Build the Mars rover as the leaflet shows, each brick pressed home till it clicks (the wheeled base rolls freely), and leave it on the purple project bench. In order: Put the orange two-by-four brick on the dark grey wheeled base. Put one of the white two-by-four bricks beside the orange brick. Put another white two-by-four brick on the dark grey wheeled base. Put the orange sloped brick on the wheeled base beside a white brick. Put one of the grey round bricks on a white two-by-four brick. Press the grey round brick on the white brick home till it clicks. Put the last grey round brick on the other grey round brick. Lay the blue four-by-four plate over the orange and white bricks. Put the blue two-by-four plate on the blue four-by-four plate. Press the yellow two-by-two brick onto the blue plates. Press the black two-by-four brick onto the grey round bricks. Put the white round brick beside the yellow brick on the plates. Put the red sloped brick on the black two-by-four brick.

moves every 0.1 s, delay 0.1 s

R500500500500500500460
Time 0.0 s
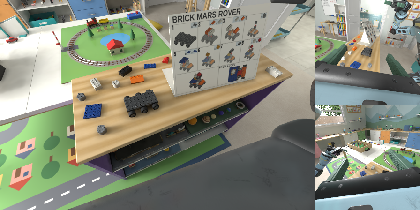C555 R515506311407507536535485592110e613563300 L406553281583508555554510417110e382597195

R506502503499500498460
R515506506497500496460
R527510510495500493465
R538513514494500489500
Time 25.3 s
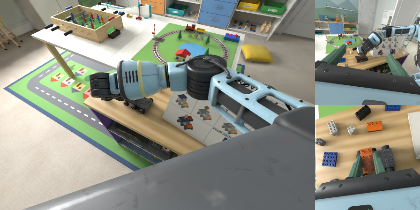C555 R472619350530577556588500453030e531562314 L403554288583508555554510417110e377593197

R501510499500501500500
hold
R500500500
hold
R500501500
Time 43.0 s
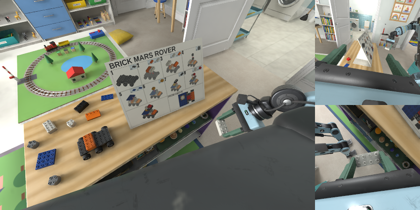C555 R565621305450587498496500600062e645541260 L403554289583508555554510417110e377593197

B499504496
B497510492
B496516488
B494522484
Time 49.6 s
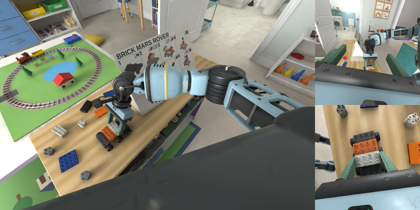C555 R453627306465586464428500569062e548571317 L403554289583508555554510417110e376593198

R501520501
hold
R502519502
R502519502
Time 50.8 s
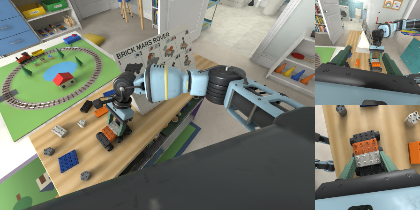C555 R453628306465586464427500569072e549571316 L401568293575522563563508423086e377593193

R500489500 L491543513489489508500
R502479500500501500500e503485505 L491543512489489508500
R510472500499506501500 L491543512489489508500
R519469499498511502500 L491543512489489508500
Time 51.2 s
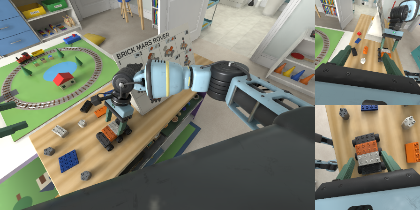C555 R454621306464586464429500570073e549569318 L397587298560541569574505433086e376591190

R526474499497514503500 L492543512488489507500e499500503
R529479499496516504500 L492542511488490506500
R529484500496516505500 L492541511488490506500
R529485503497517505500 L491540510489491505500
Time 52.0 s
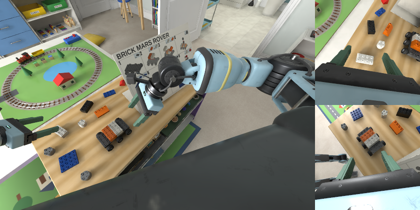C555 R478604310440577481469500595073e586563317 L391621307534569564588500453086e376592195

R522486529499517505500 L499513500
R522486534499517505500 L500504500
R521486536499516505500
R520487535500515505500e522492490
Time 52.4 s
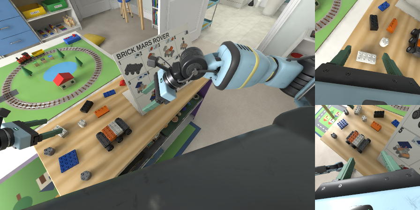C555 R488598324431572497495500600073e600561312 L390625307533571563589500454086e377593196

R516490528500513504500e517492492
R512492520500509503500
R506496511500505502500
hold
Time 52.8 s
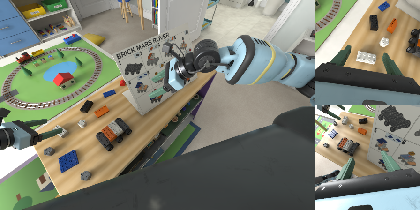C555 R494593335427568508511500599073e608558309 L390625307533571563589500454086e377593196

R500500500
hold
R500500500
hold
L500504500
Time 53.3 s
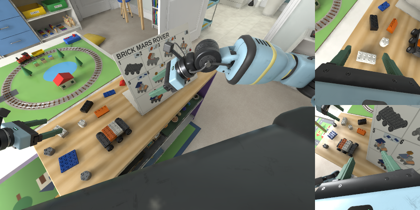C555 R494593335427568509512500599073e608558308 L390625307533571563589500454086e377593196

L501511500
L502519500
L502523500500501501500
L501521500500501501493
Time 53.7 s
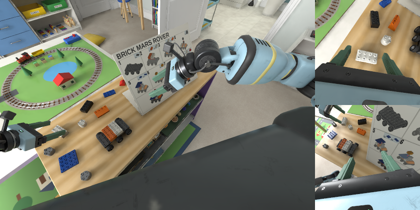C555 R494593335427568509512500599073e608558308 L391631307533571563589500454086e378595196

L501515500
L501511500
L500509500
L500506500
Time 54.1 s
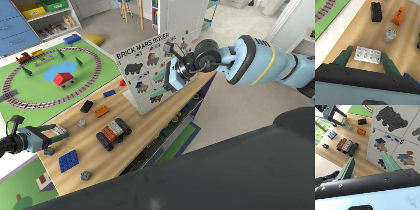C555 R494593335427568509512500599073e608558308 L391637307533571563588500453079e380597196

hold
hold
L500504500499500500460
L500504500499500500460
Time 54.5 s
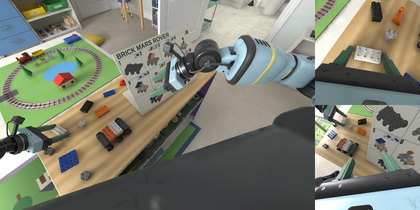C555 R494593335427568509512500599073e608558308 L391637307533570563588500453079e380598196

L501504500499500500460
L501504500499500500490
L501499500499500500490
L501491500499500500490
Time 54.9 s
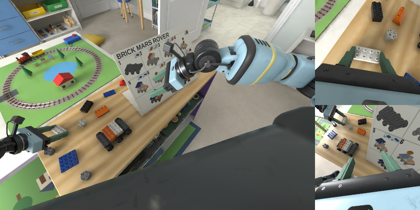C555 R494593335427568509512500599073e608558308 L391637307533570563589500453063e380598196

L501483500
L500479500
L500484500
L500492500
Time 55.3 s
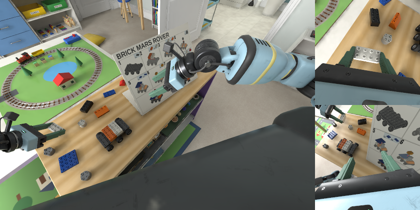C555 R494593335427568509512500599073e608558308 L391631307533571562589500454063e378595196

L500498500501501500500
hold
L500501500500500500500
hold
L501499499e502503500
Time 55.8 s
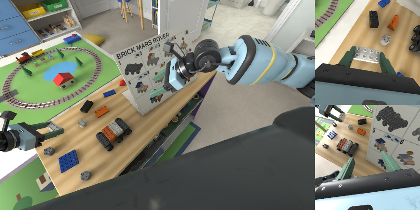C555 R494593335427568509512500599073e608558308 L391630307533571562588500453063e378595196

L508494498500501500500
L517490495500502500500
L530490491500505500500
L542492488500507500500
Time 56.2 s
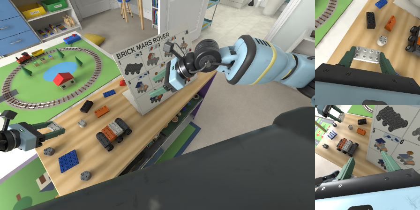C555 R494593335427568509512500599073e608558308 L395627306534571562588500452063e378595195

L549493486500508500500
L551494485500508500500
L551493486500508500500
L551493486500508500500
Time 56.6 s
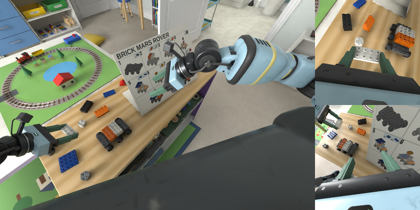C555 R494593335427568509512500599073e608558308 L415624300540571558582501442063e379596193

L546494487500507499500
L539496489499506499500
L531498492499505500500
L523501495500504500500
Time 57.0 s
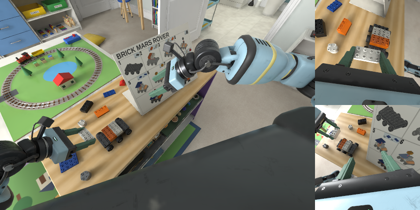C555 R494593335427568509512500599073e608558308 L435621294547571553575500434063e383600195

L516507499
L511510501500501500500
L506508501
hold
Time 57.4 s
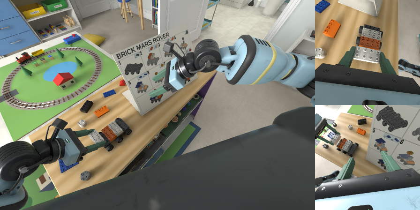C555 R494593335427568509512500599073e608558308 L443623293549571551573500431063e386603197

hold
hold
L501503501
L503506503
L505507504500501500500
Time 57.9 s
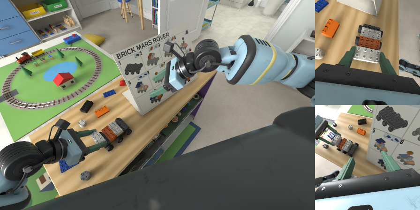C555 R494593335427568509512500599073e608558308 L443625294549571551573500431063e386604197

L505506503
hold
L500501500
hold
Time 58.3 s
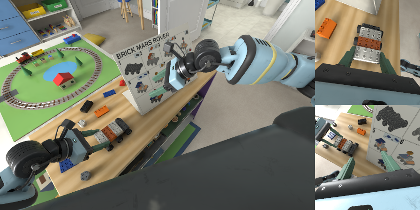C555 R494593335427568509512500599073e608558308 L445627295549571551572500431063e388605198

hold
L501504501
L501509502
L500511501
L498514499498500502500
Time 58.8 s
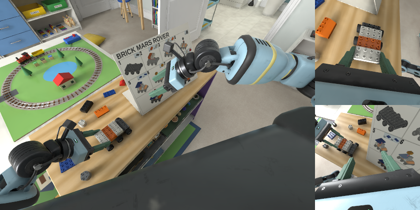C555 R494593335427568509512500599073e608558308 L446628295549570551572500431062e388606198

L498518498
L499519499496500502500
L498520498496500503500
L498520498
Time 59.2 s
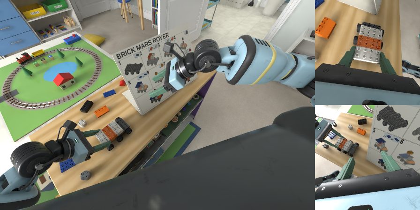C555 R494593335427568509512500599073e608558309 L445629296550570551572500431063e388606199

hold
hold
L499514499497500503500
L499508499498500502500
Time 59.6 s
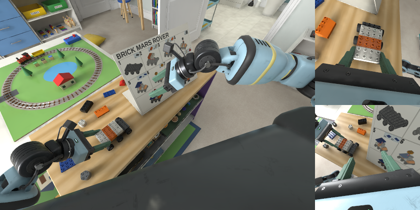C555 R494593335427568509512500599073e608558309 L445629296550570551572500431063e388606199

L500504500499500501500
L500501500500500501511
L500500501
hold
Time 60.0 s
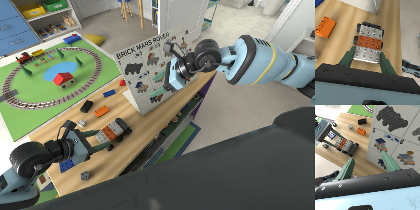C555 R494593335427568509512500599073e608558308 L445629295549570551572500431063e388606198

hold
L500498499
L500488499
L500479501499501500512
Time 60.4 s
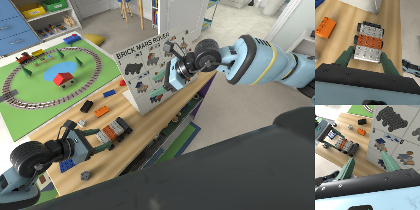C555 R494593335427568509512500599073e608558308 L445629295549571551572500431074e389606198

L497478509498507501500
L493482517497513503500
L491490521497517504500
L491496521497518505500
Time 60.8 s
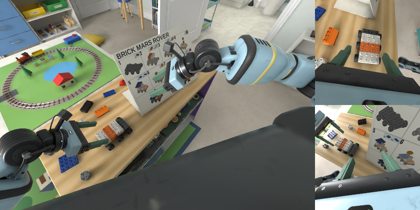C555 R494593335427568509512500599073e608558308 L444620299552573544565500424086e385603208

L491500521497518505500
L490502521497518505500
L490503521497517505500
L490503521498517505500
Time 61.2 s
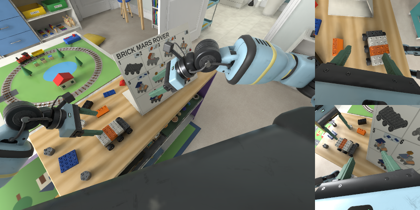C555 R494593335427568509512500599073e608558308 L440620308556579526541500409086e385598224

L491504520499518506500
L492504519499518506500
L493503517499517506500
L493503515500517506500
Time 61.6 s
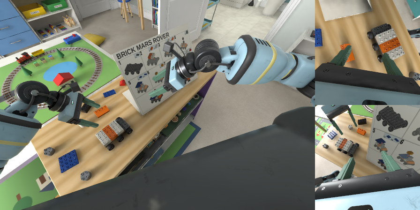C555 R494593335427568509512500599073e608558308 L435621317554584508515500401086e388592240

L494503513500518506500
L495503512500518506500
L496504510501517506500
L497504509502517506500
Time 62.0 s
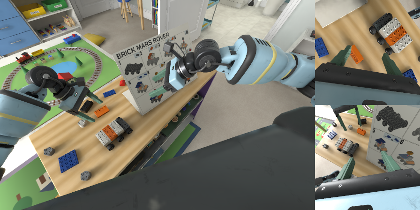C555 R494593335427568509512500599073e608558308 L433623323547588494488499401086e393585252

L498503508502518506500
L499503507502518506500
L500503506502517505500
L500503505503517505500
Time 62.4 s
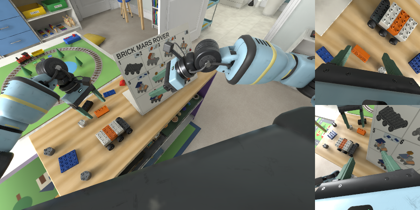C555 R494593335427568509512500599073e608558308 L432624327537592485462500408086e398580260

L500504505503518505500
L500505505503518505500
L500505506504517505500
L500507506504516504500
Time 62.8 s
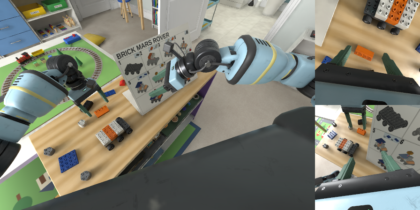C555 R494593335427568509512500599073e608558308 L432626329525595480438500421086e402577265

L500512504503512503500
L500515502501506502500
L500510501500503501500
hold
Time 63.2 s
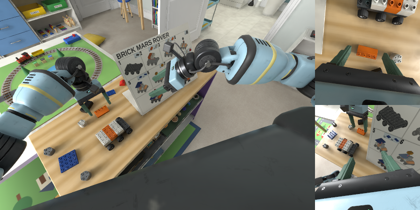C555 R494593335427568509512500599073e608558308 L431631331517596480425500433086e404576267

L500500500
hold
L500501500
L499507500e503505498
L499513499501501500493
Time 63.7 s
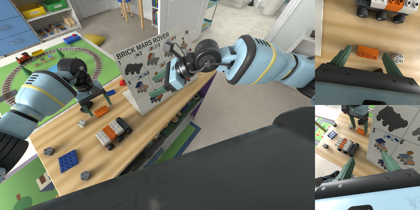C555 R494593335427568509512500599073e608558308 L431631331517597480425499434086e405576267

L499515498
L498513498500501500500
L498510499
L500508500
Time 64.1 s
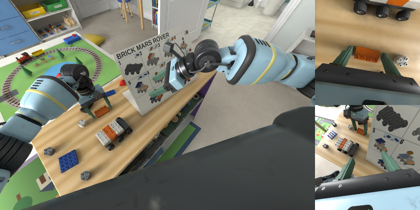C555 R494593335427568509512500599073e608558308 L431637330516597480424500435079e406579266

hold
hold
hold
L500503500500500499460
L500503500500500499460
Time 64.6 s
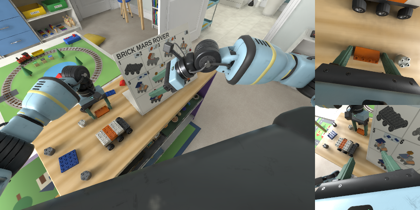C555 R494593335427568509512500599073e608558308 L431639331516597480423500436079e406580266

L500503500500500500460
L502503500500500500460
L502503500500500499490
L501503500500500499490
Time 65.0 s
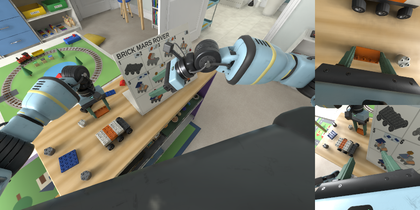C555 R494593335427568509512500599073e608558308 L431639331516597480423500436063e406579266

L501498500500500500490
L501490500
L500482500
L500479500
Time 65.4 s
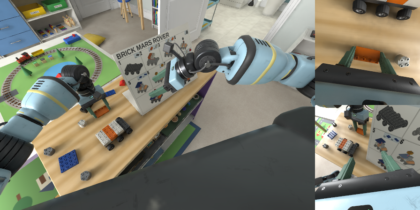C555 R494593335427568509512500599073e608558308 L431637330516597480423500436063e406579266

L500484499
hold
L500499500
hold
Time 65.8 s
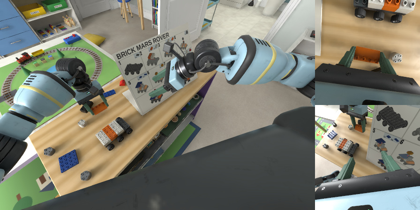C555 R494593335427568509512500599073e608558308 L431631330516597480424500436063e404577266

hold
L502495499500497500500
L505491498500493500500
L509490497500488500500
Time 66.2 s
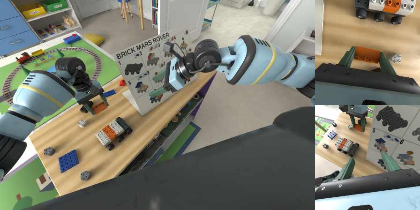C555 R494593335427568509512500599073e608558308 L431629330517597480426500433063e404577266

L511492495500485499500
L512493494500483499500
L513493495500482500500
L514494495500482500500e499510493
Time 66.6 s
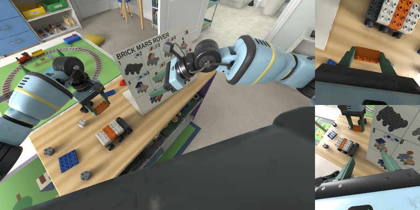C555 R494593335427568509512500599073e608558308 L437626328522597485443500418063e401579264

L514494495500482500500
L513494495500481500500
L513494495500481499500
L513494494500482499500
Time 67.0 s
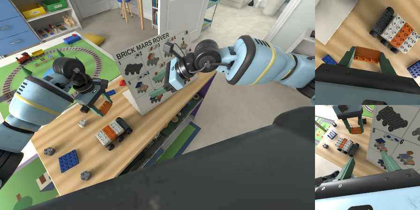C555 R494593335427568509512500599073e608558308 L442623326524597492469500405063e400583261

L513494494499482500500
L513494495499482500500
L513495495500482500500
L513494495500482500500
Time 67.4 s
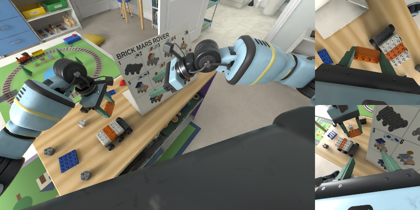C555 R494593335427568509512500599073e608558308 L448620323526597499496500400063e400586258

L513494495500482499500
L513494495500482499500e505510496
L512494495500481500500
L513495495500481500500e502503499
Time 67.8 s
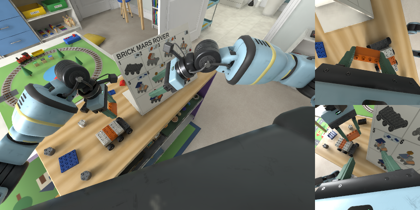C555 R494593335427568509512500599073e608558308 L454617321526596506523500403063e401589256

L513495495500482500500e498497500
L512496494499482500500e500499500
L512497494499482500500e504505500
L512499494500482500500e506507499
